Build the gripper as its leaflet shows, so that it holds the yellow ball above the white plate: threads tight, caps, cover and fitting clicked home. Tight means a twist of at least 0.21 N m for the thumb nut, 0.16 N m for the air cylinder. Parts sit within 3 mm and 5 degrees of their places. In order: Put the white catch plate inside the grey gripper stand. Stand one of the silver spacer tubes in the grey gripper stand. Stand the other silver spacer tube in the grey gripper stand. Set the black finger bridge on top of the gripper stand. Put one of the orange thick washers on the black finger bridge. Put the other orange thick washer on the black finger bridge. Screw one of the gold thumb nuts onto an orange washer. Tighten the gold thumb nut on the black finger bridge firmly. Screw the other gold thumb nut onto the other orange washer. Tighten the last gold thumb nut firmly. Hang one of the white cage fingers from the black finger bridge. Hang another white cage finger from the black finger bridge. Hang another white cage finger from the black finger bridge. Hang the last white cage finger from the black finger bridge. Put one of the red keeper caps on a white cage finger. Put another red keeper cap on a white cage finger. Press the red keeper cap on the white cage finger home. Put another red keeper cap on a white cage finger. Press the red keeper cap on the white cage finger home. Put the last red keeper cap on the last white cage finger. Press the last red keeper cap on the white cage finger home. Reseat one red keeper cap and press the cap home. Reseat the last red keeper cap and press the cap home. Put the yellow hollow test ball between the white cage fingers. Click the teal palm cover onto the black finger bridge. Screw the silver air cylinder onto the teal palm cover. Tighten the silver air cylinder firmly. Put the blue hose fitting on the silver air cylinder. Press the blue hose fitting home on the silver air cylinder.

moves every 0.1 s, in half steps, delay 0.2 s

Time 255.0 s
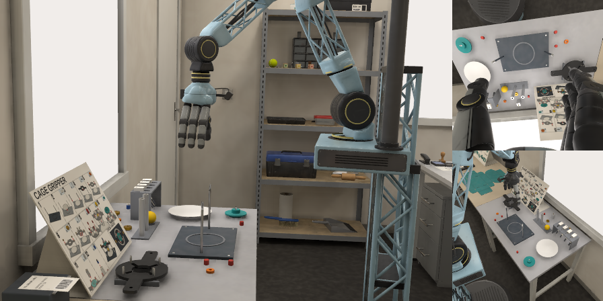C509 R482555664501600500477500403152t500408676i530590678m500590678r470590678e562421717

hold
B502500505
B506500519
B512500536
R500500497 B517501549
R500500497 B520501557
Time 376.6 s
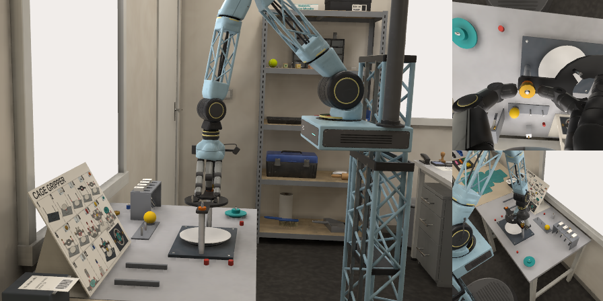C509 R489604699501600500518500402036t500469658i530625657m500529660r470625657e519423712

R502500499500464500500
R500500500
hold
hold
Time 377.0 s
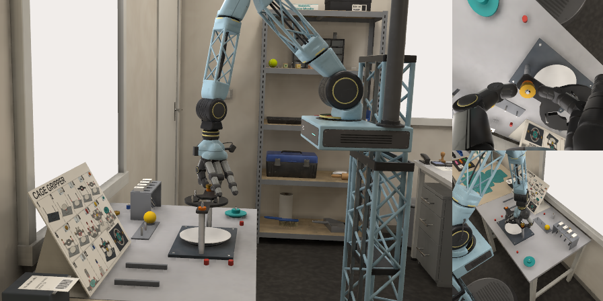C509 R489604699501600501549500413036t500469658i530625657m500529660r470625657e518424715

R500500500500500500500t500503500m500497500
Rt500505500m500495500
Rm500495500
Rt500504500m500495500
Rm500495500
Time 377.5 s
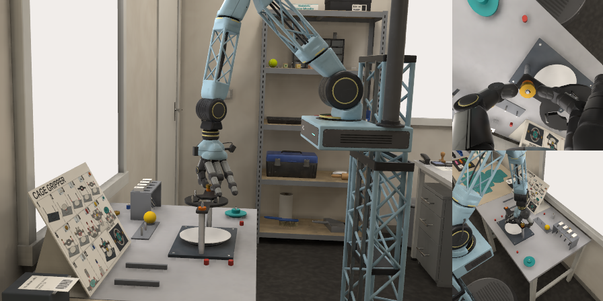C509 R489604699501600501549500413030t500472658i530625657m500525660r470625657e518424715

Rt500499499m500498499
Rt500505496i500496504m500488494r500495504
Rt500512493i500493506m500479488r500493506
Rt500515492i500493506m500475485r500493506
Rt500514493i500492506m500476486r500492506
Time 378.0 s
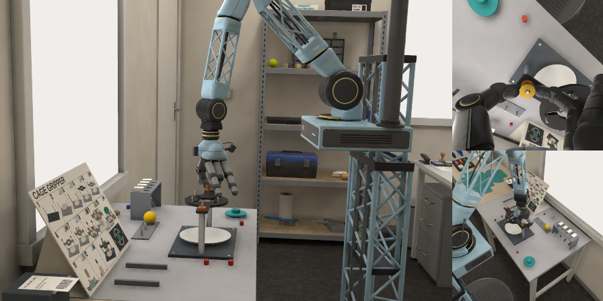C509 R489605699501600501549500413023t500475657i530622660m500521659r470621660e518424715

Rt500516493i500492506m500475486r500492506
Ri500492506r500492506
Ri500492505r500492505
Ri500492505m500474486r500492505
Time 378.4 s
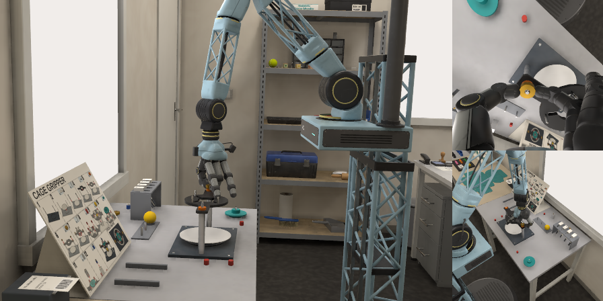C509 R489605699501600501549500413022t500476657i530612667m500521659r470613666e518424715

Ri500493504r500492505
Ri500493504r500492505
hold
Ri500496502m500474485r500492505
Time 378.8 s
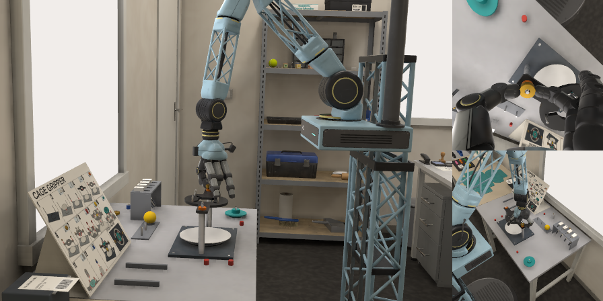C509 R489604699501600500549499413022t500476657i530603673m500521659r470610668e518424716

hold
Ri500497501r500492505
hold
Ri500513492r500510492
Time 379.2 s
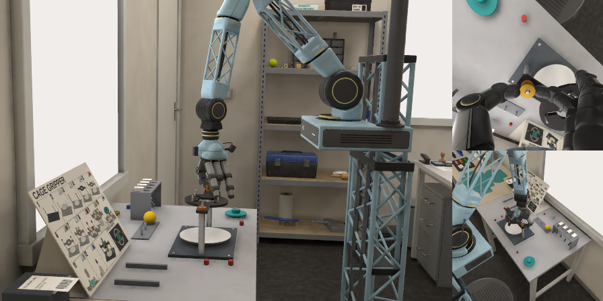C509 R489604699501600499549499413022t500476657i530598675m500521660r470609669e518424717

Ri500516491r500514489
Ri500515490r500514489
Ri500515489r500510492
Ri500514489
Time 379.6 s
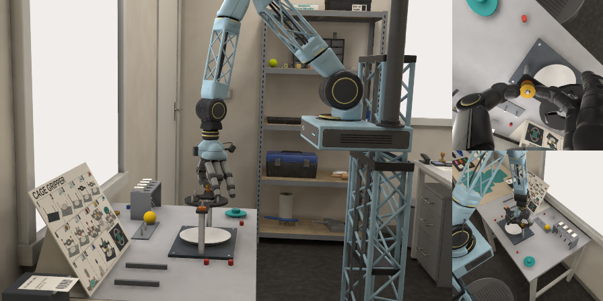C509 R489605699501600500549500413022t500476657i530612667m500521659r470621660e518424716

Ri500510492
Rr500499501
Ri500502498
hold
